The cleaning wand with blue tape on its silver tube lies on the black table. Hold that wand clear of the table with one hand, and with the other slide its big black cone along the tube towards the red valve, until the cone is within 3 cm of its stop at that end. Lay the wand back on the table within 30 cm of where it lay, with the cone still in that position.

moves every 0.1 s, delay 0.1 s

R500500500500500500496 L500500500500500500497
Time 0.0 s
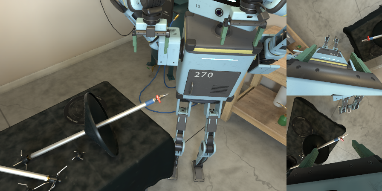C543 R509629452501600500600499492110e479599519 L590612442501600499400501508110e656596454

R498501500501502498500 L500500499
R494502499503506495497 L500501498500500500497
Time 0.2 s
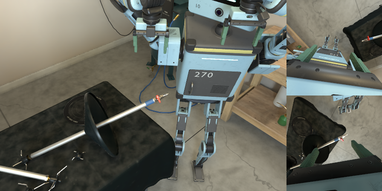C543 R509629452501600500600499492106e479599519 L590612442501600499400501508107e656596454

R487503498506512489500 L499503496500500501500
R481504496510518484496 L498504494500500502497
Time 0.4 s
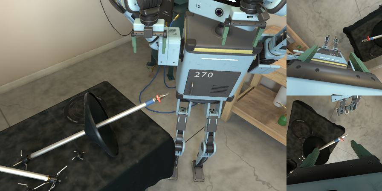C543 R507629452506600503599494485103e478600518 L590613441500600499400500508104e656596453

R474505495513524478500 L498504492500500503500
R470505494515528474496 L498505491500500503497
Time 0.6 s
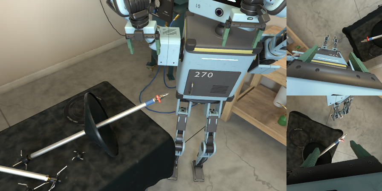C543 R502630451521597509594483470099e475603517 L590613440499600499400499508101e657596453

R466505493515531473500 L499506491500500503500
R464504492516532473496e481524498 L498506491500500503497
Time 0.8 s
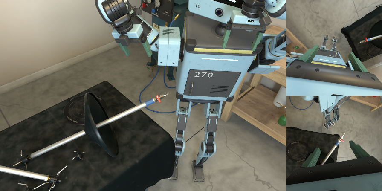C543 R495631450543589513579470447095e470608515 L590615438496600499400496508098e658597451

R463504491516532473500e482524499 L498505491501500503500
R462505490516532473496e482527500 L499506490501500503497
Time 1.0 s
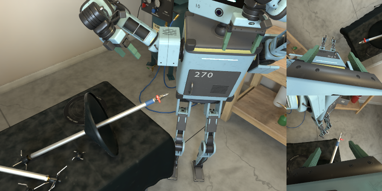C543 R487632448563577510557463426091e466613515 L589616436494600499401494508095e659598450

R460506490517531473500e483529501 L499506490500500503500
R458507490518531473496e484529502 L499506490500500503497
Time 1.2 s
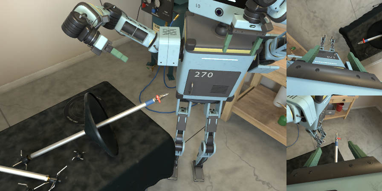C543 R479633446579561502529464411087e462619515 L589617433492600500401492508092e659599449

R456508489518530473500e486528503 L498505491500500503500
R455512489519529472496e487529503 L498506491500500503496
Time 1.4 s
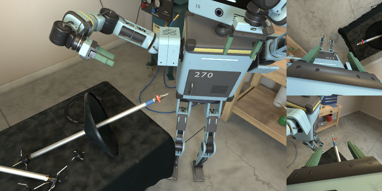C543 R469635444589545489501474403083e459625515 L589618431489599500401489508089e660601448

R454516488520528471500e489529503 L499506490500500503500
R454518488521527471496 L499505489500500503497
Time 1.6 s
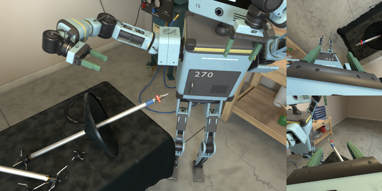C543 R460638442593528475477491403079e456631516 L588620429487599500401487508085e661601446

R455522488522525471500 L499506490500500503500
R457525488522524470496 L499505491500500503497
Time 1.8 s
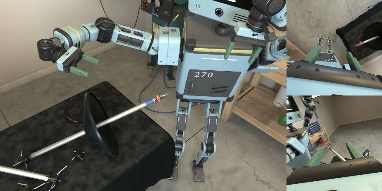C543 R450642439591513460458513410075e454638517 L588621427485599500401485508082e662603445

R459531487523522469500 L499505491500500503500
R461535486524520468496 L498506490500500503497
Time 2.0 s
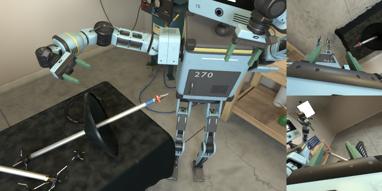C543 R440648436584500446450538423071e452643518 L588622425483599500402483508079e663604444

R466542485525518467500 L498506490501500503500
R471547484525517467496 L498506490501500503497
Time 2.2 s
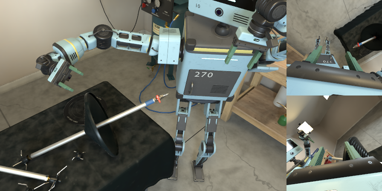C543 R432656433574492433452563439067e451648518 L587623423481598501402481508076e663605443

R477553485526516467500 L499505490500500503500
R484558486526514467497 L499505491500500503497
